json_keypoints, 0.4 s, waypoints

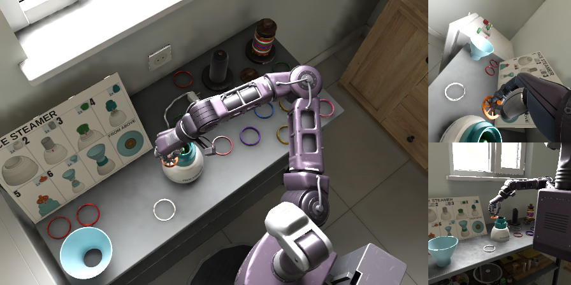R 444 -126 189, 0 1 -100, 65 76 1, 3, tips 13 30 104, 20 42 105, 5 47 105, -8 35 48, -18 35 43. Base. Camera 167 222 1306, 16 -37 -91, -84 -53 7
{"arm": {"points": [443.2, -127.1, 309.3, 436.5, -134.7, 189.2, 451.1, -117.4, 189.4], "thumb": [12.8, 29.6, 103.8], "index": [20.3, 42.2, 105.2], "middle": [4.9, 47.4, 105.5], "ring": [-7.9, 34.6, 47.5], "little": [-18.1, 35.0, 42.9]}, "base": [0.0, 0.0, 0.000]}

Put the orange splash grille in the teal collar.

{"arm": {"points": [439.0, -187.1, 307.9, 433.9, -195.1, 187.9, 445.6, -178.9, 188.0], "thumb": [13.6, 39.5, 100.7], "index": [19.2, 39.0, 104.0], "middle": [4.9, 40.4, 101.5], "ring": [-8.9, 35.6, 46.6], "little": [-17.7, 34.2, 43.4]}, "base": [-0.1, -0.1, 0.000]}
